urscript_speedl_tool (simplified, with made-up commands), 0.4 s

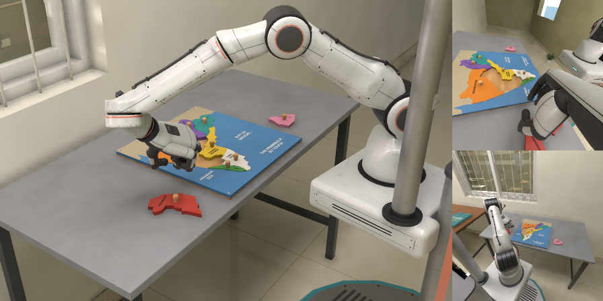R -152 784 1317, -11 93 34, 94 -1 35, 14, tips 25 41 154, 24 92 156, 9 62 105, -14 57 94, -30 56 84. Base. Camera 870, 0 49 87, 100 1 0

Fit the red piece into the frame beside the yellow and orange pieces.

speedl(in_tool([-0.154, -0.031, 0.009, -0.04, -0.04, 0.19]), a=5)
rq_move(229)
set_thumb([0.000, 0.000, 0.000])
set_index([0.000, 0.000, 0.000])
set_middle([0.000, 0.000, 0.000])
set_ring([0.000, 0.000, 0.000])
set_little([0.000, 0.000, 0.000])
set_base([0.000, 0.000, 0.000])
